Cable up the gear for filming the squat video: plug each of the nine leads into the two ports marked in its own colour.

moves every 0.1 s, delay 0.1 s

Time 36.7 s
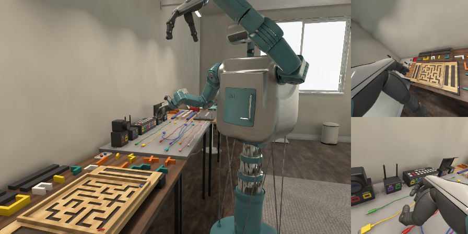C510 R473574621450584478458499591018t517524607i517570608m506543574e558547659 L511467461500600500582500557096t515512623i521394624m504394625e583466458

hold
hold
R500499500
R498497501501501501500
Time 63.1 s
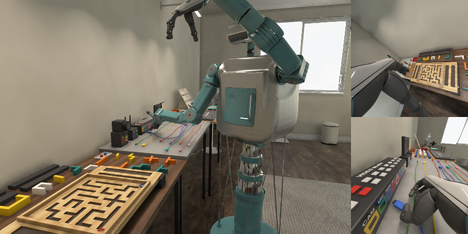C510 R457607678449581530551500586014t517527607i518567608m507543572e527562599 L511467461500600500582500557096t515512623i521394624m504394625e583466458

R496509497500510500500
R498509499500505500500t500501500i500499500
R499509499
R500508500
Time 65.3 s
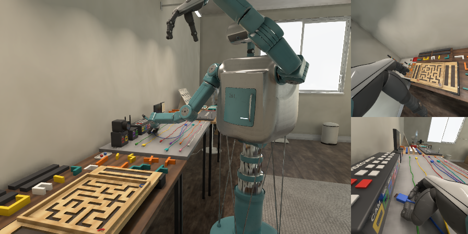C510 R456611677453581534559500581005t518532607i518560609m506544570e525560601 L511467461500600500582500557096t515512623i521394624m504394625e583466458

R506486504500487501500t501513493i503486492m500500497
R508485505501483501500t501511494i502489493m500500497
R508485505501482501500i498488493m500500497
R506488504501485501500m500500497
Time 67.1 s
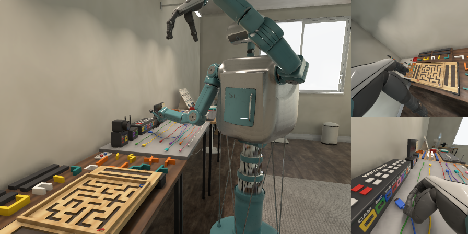C510 R460603679443580518530500596000t517540607i519551608m506543570e536567600 L511467461500600500582500557096t515512623i521394624m504394625e583466458

Rm500500498
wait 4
R500501500500503500500i500499499
R499502500500506499500t501497499i500504499m500500501
R497504500500510498500t501491501i499511500m500499503
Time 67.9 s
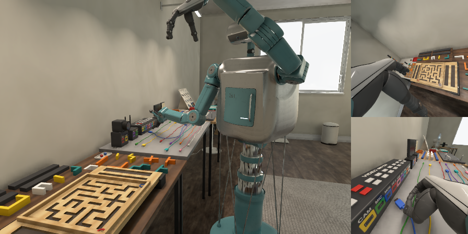C510 R460603679444580519532500595000t517540607i519551608m506543569e535566599 L511467461500600500582500557096t515512623i521394624m504394625e583466458

R495505500500514496500t500489501i498514500m500500505
R495506499500517495500
R495506499500518495500t499496499
R495506500500518496500m500500501
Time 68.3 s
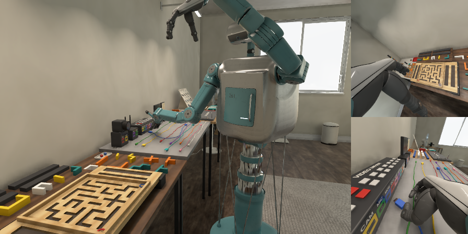C510 R459605679453583530551498586010t517529607i517565608m506543573e525560599 L511467461500600500582500557096t515512623i521394624m504394625e583466458

R495506500499517496500t500499499m500500501
R496506500499515496500
R497507500499512497500i500499500
R498508500499507499500
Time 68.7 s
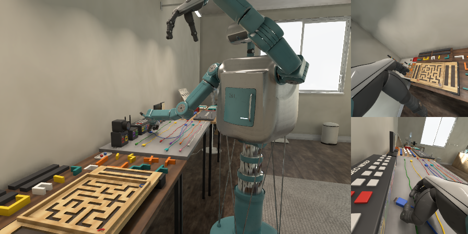C510 R457608680467586539570494571012t517528606i517566608m506543574e515553606 L511467461500600500582500557096t515512623i521394624m504394625e583466458

R500508500
R500508500
R500508500500500499500
R500506500
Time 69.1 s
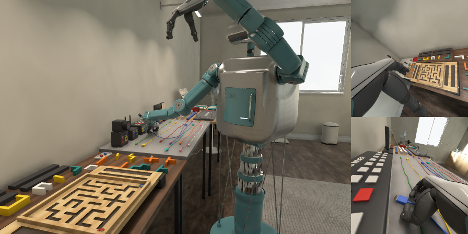C510 R457611680469586540573495568011t517528606i517565608m506543574e514551609 L511467461500600500582500557096t515512623i521394624m504394625e583466458

R500504500t500500501
hold
R500504500
hold
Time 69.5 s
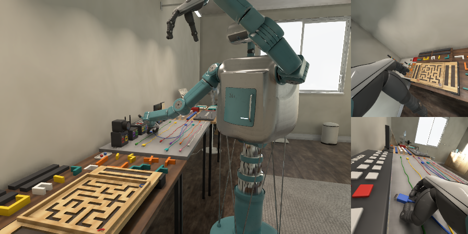C510 R457612680469586540573494568011t518529605i517565608m506543574e514551610 L511467461500600500582500557096t515512623i521394624m504394625e583466458

hold
Rt500504501i501495500
hold
Ri501495500
Rt499501501i500497500
Rt499505498i501493496m500500499
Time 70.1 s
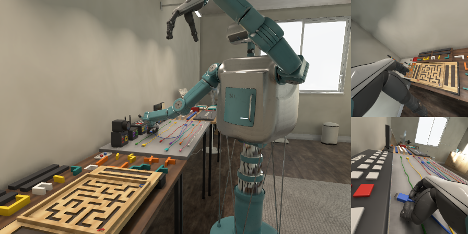C510 R457612680469586540573494568005t519532606i518561608m506543574e514551610 L511467461500600500582500557096t515512623i521394624m504394625e583466458

Rt500512494i502487492m500500497
Rt501518491i504482488
Rm500500497
R501503500t501519490i504480488m500500497
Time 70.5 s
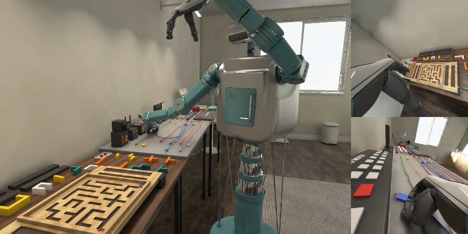C510 R457612680469586540573494568005t519532606i518561608m506543571e514551610 L511467461500600500582500557096t515512623i521394624m504394625e583466458

R501501500m500500497
R501498500m500500497
R502494500
R501492500t502518490i504482487m500500497
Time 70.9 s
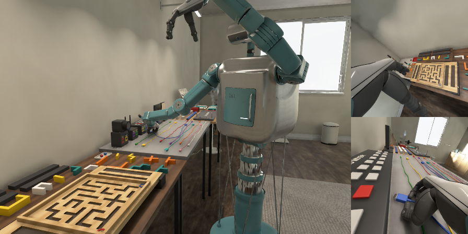C510 R457610680469586540573494568005t518532606i518560609m506543567e514551608 L511467461500600500582500557096t515512623i521394624m504394625e583466458

R501493500t501514493i502485490m500500497
Rt501509495i502489493m500500497
R500499500i500490493m500500497
Ri496490493m500501498
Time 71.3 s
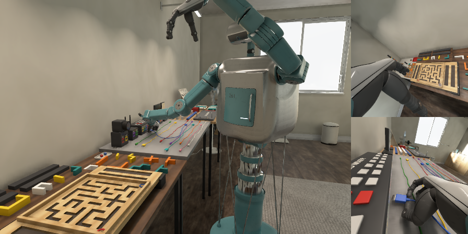C510 R457609680469586540573494568005t517532607i520560609m506543564e514552607 L511467461500600500582500557096t515512623i521394624m504394625e583466458

Rt502509495
hold
Rt500506498i501495498m500501500
Rt500505499i501496499
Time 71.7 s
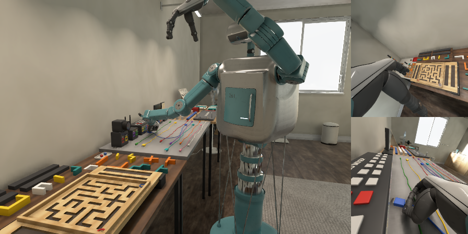C510 R457609680469586540573494568000t519540603i520552604m506545563e514552607 L511467461500600500582500557096t515512623i521394624m504394625e583466458

Rt499495503i499504504m500499505
Rt499496503i499502504m500499508
Rt499491503i498511503m500499507
Rt499489502i498514500m500500503
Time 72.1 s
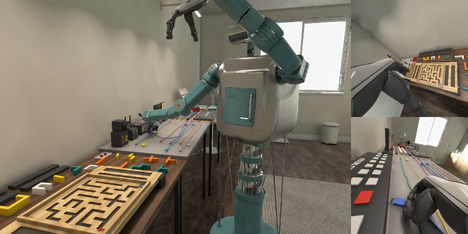C510 R457609680469586540573494568000t518535606i519556608m506544570e514552607 L511467461500600500582500557096t515512623i521394624m504394625e583466458

Rm500500502
Rm500500504
Rt500498499
hold
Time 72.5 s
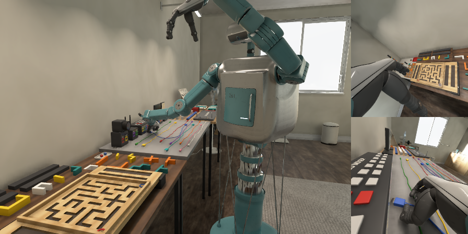C510 R457609680469586540573494568014t517526607i517568607m506543574e514552607 L511467461500600500582500557096t515512623i521394624m504394625e583466458

R499500500500500501500
R498500500501500503500
R497500501502500505500
R495501502502500507500
R494502503502500507500
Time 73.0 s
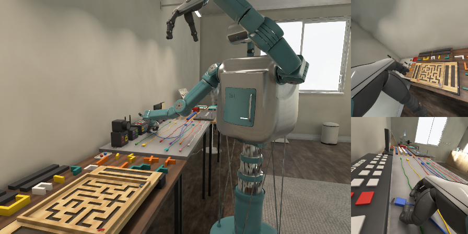C510 R456609680465584542573497568015t517526606i517568607m506544574e515553607 L511467461500600500582500557096t515512623i521394624m504394625e583466458

R495504502502500506500
R497505501502500504500
R499506500
R500505500
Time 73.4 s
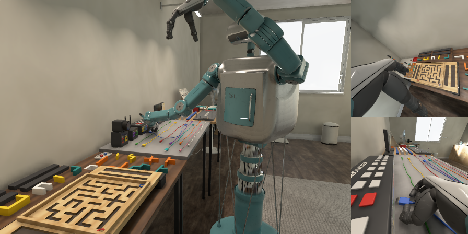C510 R454611681459580544573500568015t517526606i517568607m506544574e516553608 L511467461500600500582500557096t515512623i521394624m504394625e583466458

R500504500
hold
R500501500
hold
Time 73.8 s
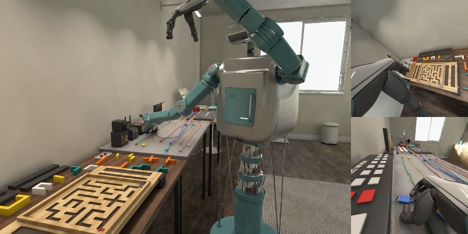C510 R454612681459580544573500568014t517526606i517568607m506543574e516553609 L511467461500600500582500557096t515512623i521394624m504394625e583466458

hold
Rt500503500i500497500
Rt500505500i500496500
Ri500496500
Ri500495500
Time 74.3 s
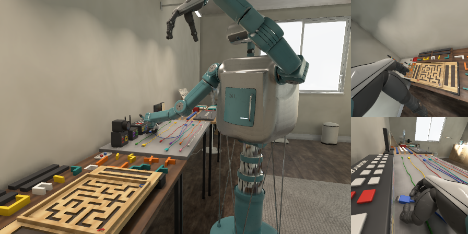C510 R454612681459580544573500568010t517529606i518565607m506543574e516553609 L511467461500600500582500557096t515512623i521394624m504394625e583466458

Ri500495500
Rt500497500i500498500
Rt501507497i502492496m500500499
Rt502517492i503484491m500500497
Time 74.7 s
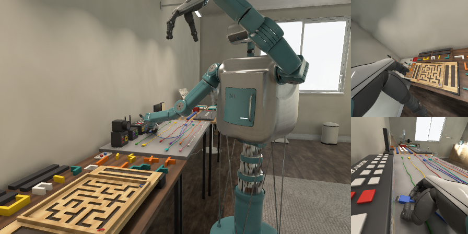C510 R454612681459580544573500568008t517529606i518562608m507543574e516553609 L511467461500600500582500557096t515512623i521394624m504394625e583466458

R500500500t503523488i505480487m500500497
R501497500t502522487i502479486m500500497
R501495500t502523487m500500497
R502493500m500500497
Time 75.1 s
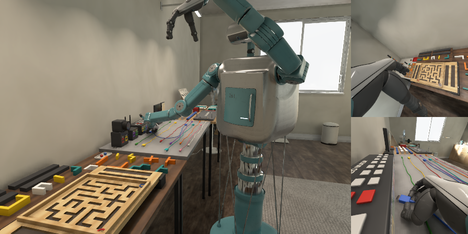C510 R455611681459580544573500568006t518532607i519561608m507544570e516553608 L511467461500600500582500557096t515512623i521394624m504394625e583466458

R502493500t503523486m500500497
R501496500
Rm500500497
hold
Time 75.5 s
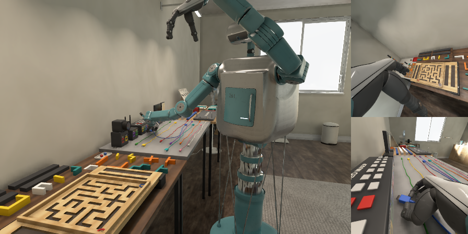C510 R455609681459580544573500568006t518532607i519561608m507544567e517554606 L511467461500600500582500557096t515512623i521394624m504394625e583466458

R500499500t502523485m500500497
hold
hold
R500501500500496500500m500501499
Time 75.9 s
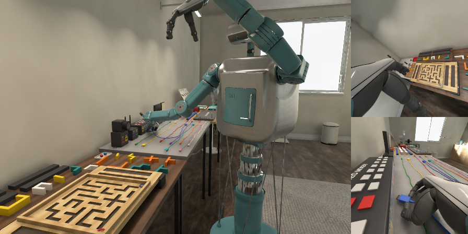C510 R455609681459580544573500568006t518532607i519561608m507544564e517554606 L511467461500600500582500557096t515512623i521394624m504394625e583466458

R500501500500491500500
R501501500501486500500
R502501500502483500500
R502502500502481500500
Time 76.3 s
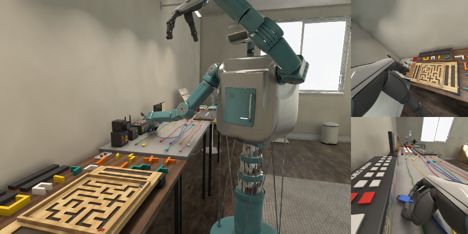C510 R455609680453580538562500579006t518532607i519561608m507545563e523559603 L511467461500600500582500557096t515512623i521394624m504394625e583466458

R501502500501482500500
R500503501501485500500
R500504501501489500500e510506499
R498504501500494501500
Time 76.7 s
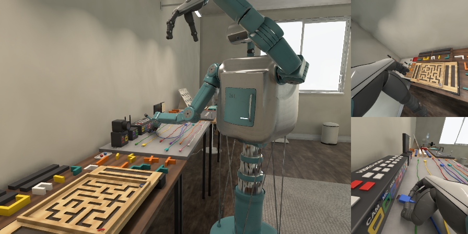C510 R455611680445579527541498591006t518532607i519561608m507545563e530563602 L511467461500600500582500557096t515512623i521394624m504394625e583466458

R497504500500498501500
R497503501
hold
R499501500
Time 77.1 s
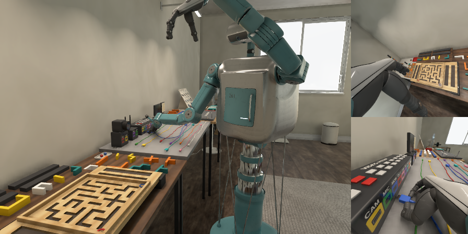C510 R454612680444579525538498592006t518532607i519561608m507545563e530563603 L511467461500600500582500557096t515512623i521394624m504394625e583466458

hold
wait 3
Rt501512494i502488494
Rt500499500i500499500
Ri499501500
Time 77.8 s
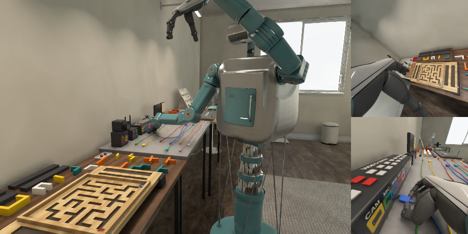C510 R454612680444579525538498592006t518532607i520561608m507545563e530563603 L511467461500600500582500557096t515512623i521394624m504394625e583466458

Rt500498500i499502500
Rt500498500i500502500
hold
hold
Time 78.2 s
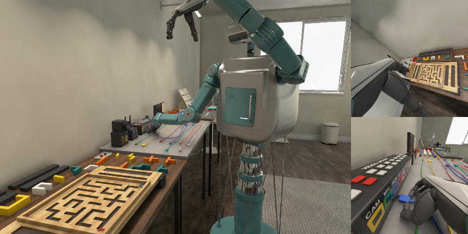C510 R454612680444579525538498592009t519530607i519563608m507545563e530563603 L511467461500600500582500557096t515512623i521394624m504394625e583466458

R501500500
R502500500
hold
R501500500t499499501
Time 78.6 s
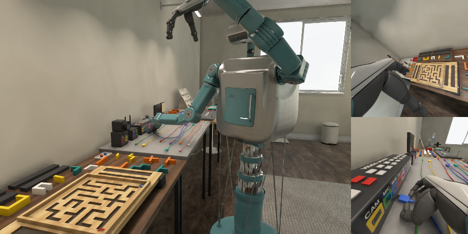C510 R454612680444579525538498592010t519529607i519564609m507545563e530564603 L511467461500600500582500557096t515512623i521394624m504394625e583466458

R501500500
Rt499499500
hold
Rt499500500
hold
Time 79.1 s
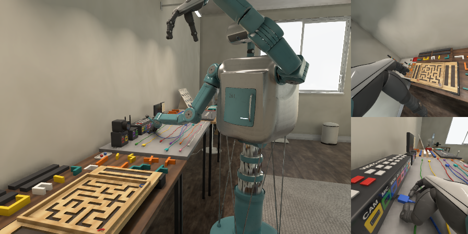C510 R455612680444579525538498592011t518529607i519564609m507545563e530564603 L511467461500600500582500557096t515512623i521394624m504394625e583466458

hold
Rt499506499i499494499m500499511
hold
Ri499494499
Rt500507496i501493496m500500502
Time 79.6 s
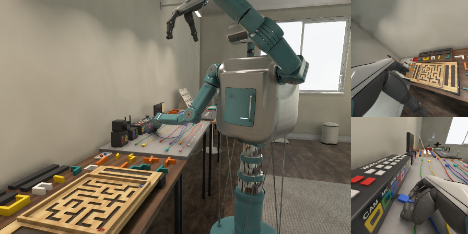C510 R455612680444579525538498592006t518531607i518561609m507543573e530564602 L511467461500600500582500557096t515512623i521394624m504394625e583466458

Rt501517490i503484490m500500497
Rt502521488i504481488
R500500500t502518490i503483489m500500497
R501498500t503520488i502481487m500500497
